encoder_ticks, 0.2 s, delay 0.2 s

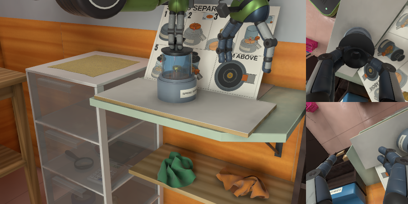R joints -5 32 74 -41 -104 -98, 651 -246 176, 0 0 -100, -3 100 0, 101, tips 0 -59 145, 12 59 146, -12 58 147. L joints -25 36 68 -35 -88 -116, 663 21 174, -4 -1 -100, 72 69 -4, 20, tips 0 18 144, 12 -19 146, -12 -18 146. Torso joints 752. Camera 88 -741 354, 50 79 -35, 84 -54 -2
1995,2407,2894,1577,862,932,101,0,-59,145,12,59,146,-12,58,147,1769,2453,2817,1649,1043,731,20,0,18,144,12,-19,146,-12,-18,146,752

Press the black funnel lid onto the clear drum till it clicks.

1995,2408,2892,1578,863,933,101,0,-60,145,12,59,146,-12,58,147,1768,2451,2796,1648,1061,744,5,0,6,140,12,-6,142,-12,-6,142,752
